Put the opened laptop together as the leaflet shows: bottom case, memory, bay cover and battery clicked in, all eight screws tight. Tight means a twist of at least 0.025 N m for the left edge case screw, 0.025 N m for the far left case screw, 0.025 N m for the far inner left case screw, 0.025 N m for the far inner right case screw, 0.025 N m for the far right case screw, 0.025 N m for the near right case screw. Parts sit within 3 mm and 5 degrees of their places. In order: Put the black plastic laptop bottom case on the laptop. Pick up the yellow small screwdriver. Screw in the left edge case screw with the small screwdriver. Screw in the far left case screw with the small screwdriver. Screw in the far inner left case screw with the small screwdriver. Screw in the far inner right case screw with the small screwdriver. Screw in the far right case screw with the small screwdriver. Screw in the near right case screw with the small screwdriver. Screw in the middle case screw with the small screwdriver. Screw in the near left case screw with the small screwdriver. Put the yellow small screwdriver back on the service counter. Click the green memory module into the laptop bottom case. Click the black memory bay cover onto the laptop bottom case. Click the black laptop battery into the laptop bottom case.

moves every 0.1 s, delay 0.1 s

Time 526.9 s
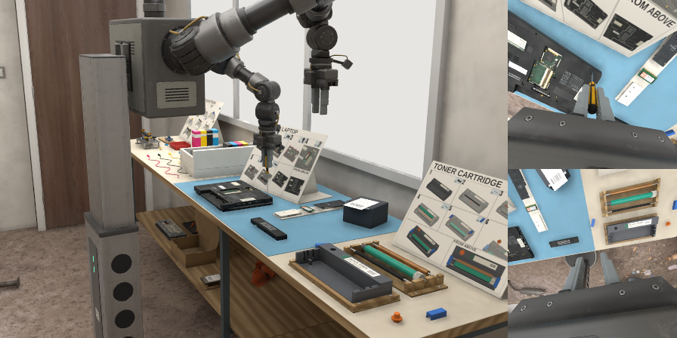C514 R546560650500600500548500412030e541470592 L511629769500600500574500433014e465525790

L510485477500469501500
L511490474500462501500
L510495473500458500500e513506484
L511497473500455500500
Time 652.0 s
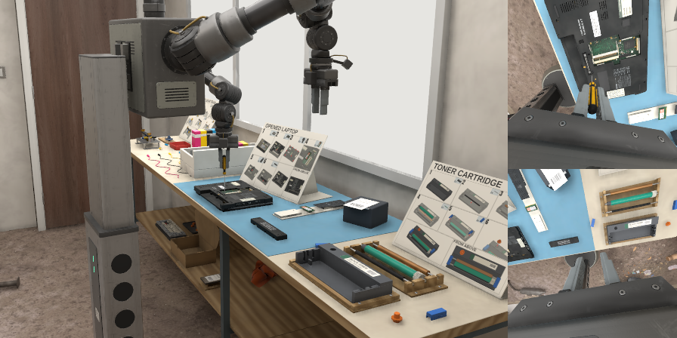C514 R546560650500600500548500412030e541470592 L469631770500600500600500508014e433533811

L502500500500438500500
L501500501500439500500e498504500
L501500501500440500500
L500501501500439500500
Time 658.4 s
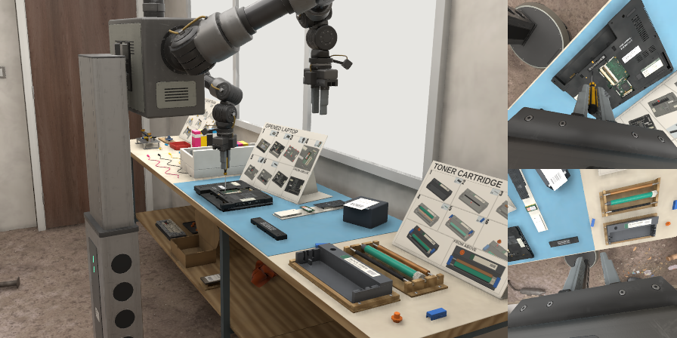C514 R546560650500600500548500412030e541470593 L469632771500600500556500583014e431539810

L499503499500563500500
L498503499500562500500
L498503499500562500500e503494500
L498503499500562500500
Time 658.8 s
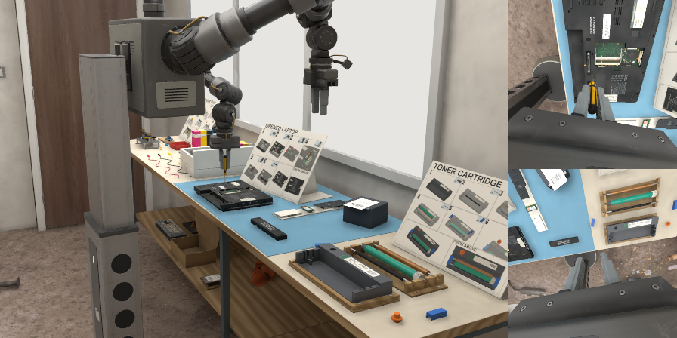C514 R546560650500600500548500412030e541470592 L469632770500600501599500512014e432536811

L499503499500562501500
L499503501499563501500
L499503501499563501500e502494501
L498503501499562500500
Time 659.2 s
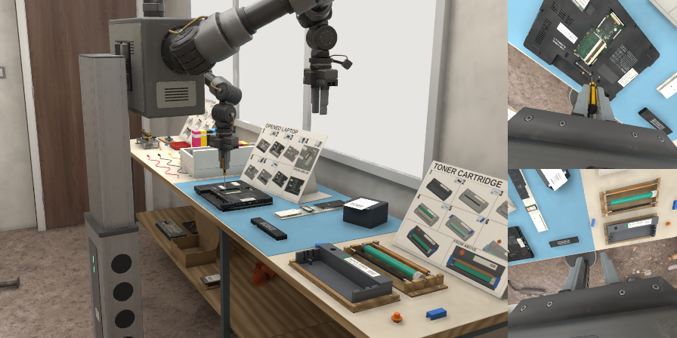C514 R546560650500600500548500412030e541470592 L469632771500600501574500433014e434534810

L498503500500563500500
L498503501500562500500
L499503501500562501500e505492500
L500503502499562501500
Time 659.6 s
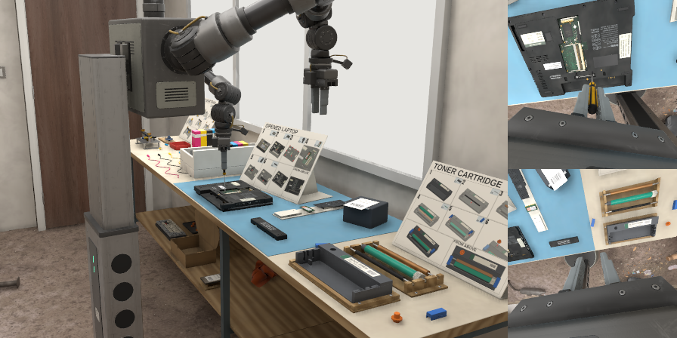C514 R546560650500600500548500412030e541470592 L468632771501600501498501400014e434531811

L500503501500563501500
L500503501500563501500
L499503501500563500500
L499503501500562500500e505492499
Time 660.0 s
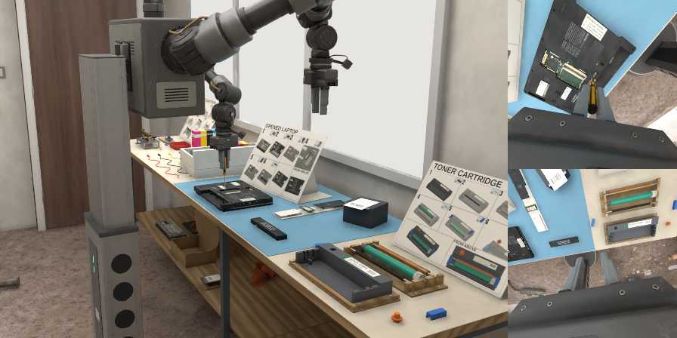C514 R546560650500600500548500412030e541470592 L468632771500600501423500437014e436528810

L501503501500558501500
L501503501500539501500
hold
L499503500500504500500
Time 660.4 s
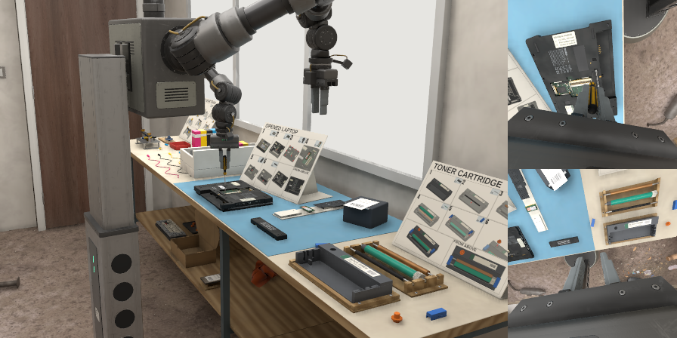C514 R546560650500600500548500412030e541470592 L469632772500600500400500496014e438525810

hold
hold
hold
hold
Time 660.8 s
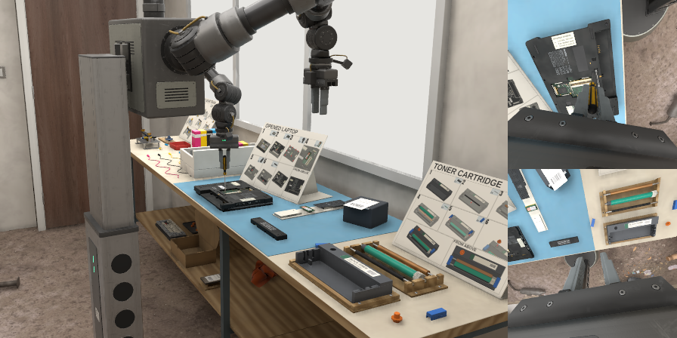C514 R546560650500600500548500412030e541470592 L469632772500600500400500497014e438525810

L499502501
L499500501
L499498500500497500500
L499498500500477500500
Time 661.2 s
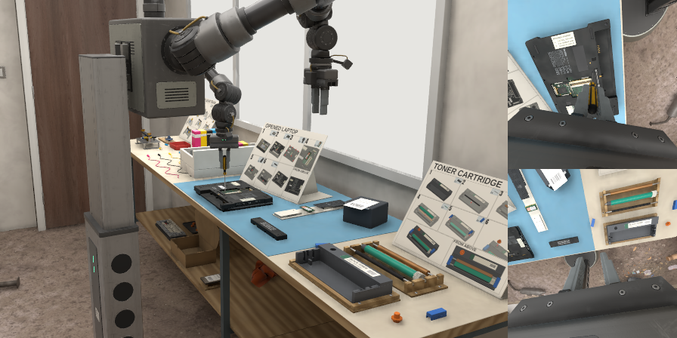C514 R546560650500600500548500412030e541470592 L469632772500600500400500497014e438525810

L498498499500455500500
L498499499500442500500
L499499499500439500500
L500500499500439500500e497505501
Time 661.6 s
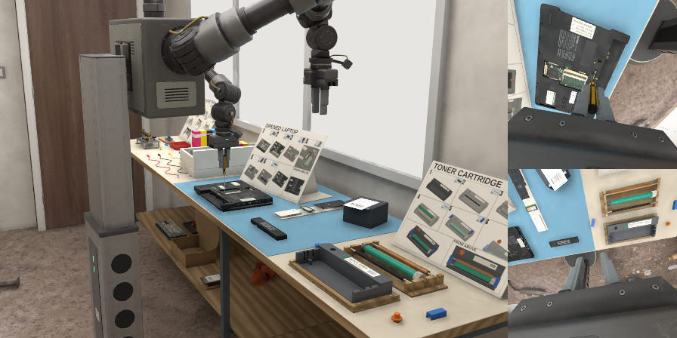C514 R546560650500600500548500412030e541470592 L468631771500600500421500439014e436527811

L500500499500439500500
L500500498500439500500
L500500498500440500500
L500500499500440500500e498505500
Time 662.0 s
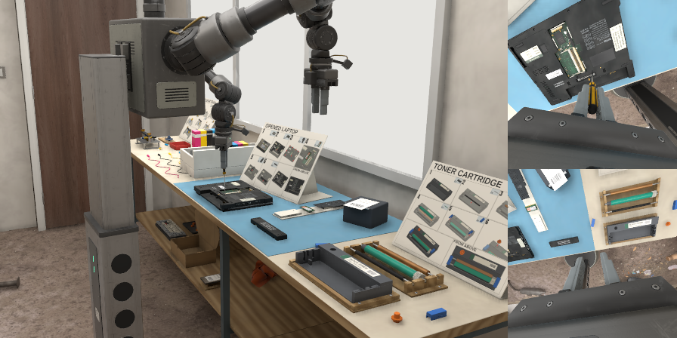C514 R546560650500600500548500412030e541470592 L468631771500600500495500400014e435530811

L500500499500439500500
L500500499500438500500
L501500499500439500500
L502500499500439500500e499505499
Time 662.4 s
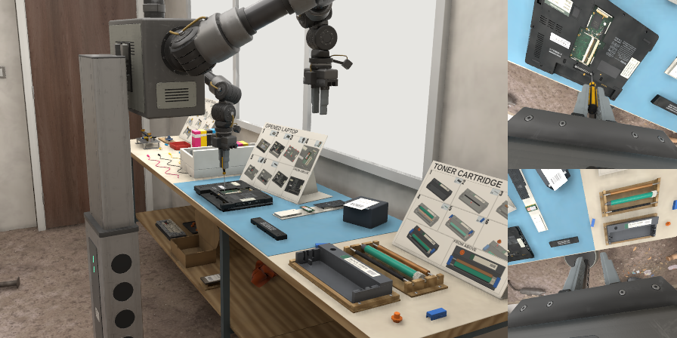C514 R546560650500600500548500412030e541470592 L468631771500600500572500430014e434532811

L501500499500440500500
L502500499500439500500
L501500500500439500500e499505499
L501500501500438500500
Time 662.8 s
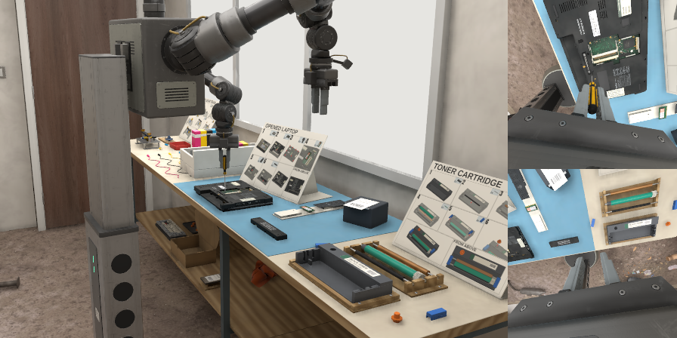C514 R546560650500600500548500412030e541470592 L469631770500600500600500508014e433535811

L501500501500439500500
L501501501500439500500
L500501501500438500500e498503500
L501500501500438500500
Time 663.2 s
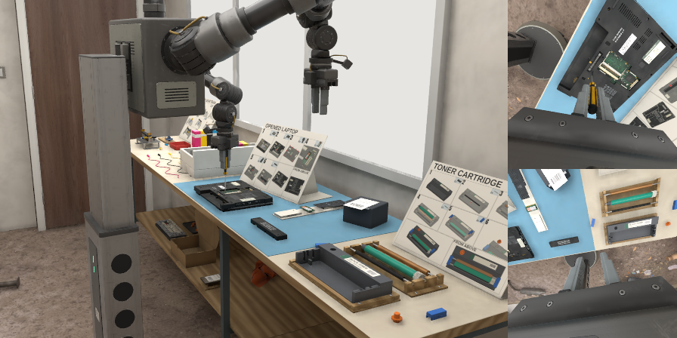C514 R546560650500600500548500412030e541470592 L469632771500600500559500581014e431537811

L500500501500443500500
L500502501500463500500
L499504500500489500500
L500503499500521500500
